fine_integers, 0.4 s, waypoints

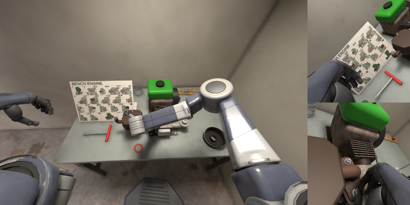R 425 51 109, 3 6 -100, 84 -55 -1, 1, tips 17 35 106, 18 59 107, 7 43 69, -10 40 61, -21 40 56. L 296 437 362, 0 -1 -100, -99 17 0, 35, tips 15 -22 124, 21 -72 126, 4 -72 125, -13 -73 121, -28 -74 110. Base. Head 5 47. Camera 111 8 676, 68 5 -73, 8 -100 0
42527,5065,10918,-27275,-14722,-898,140,1687,3487,10572,1835,5915,10666,651,4339,6930,-976,4043,6125,-2102,3983,5577,29606,43692,36180,20221,-23984,59,3524,1473,-2181,12414,2106,-7221,12564,428,-7189,12519,-1274,-7292,12137,-2790,-7439,10967,0,0,0,805,8206

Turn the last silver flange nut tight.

42435,5236,10886,-30170,-4408,-812,0,1859,4074,10306,1935,5315,10466,653,4328,6528,-976,4043,5825,-2129,4097,5294,29647,43718,36180,20218,-23986,56,3525,1498,-2138,12491,2102,-7214,12565,432,-7153,12541,-1272,-7297,12134,-2853,-7367,10948,4,-1,0,804,8209
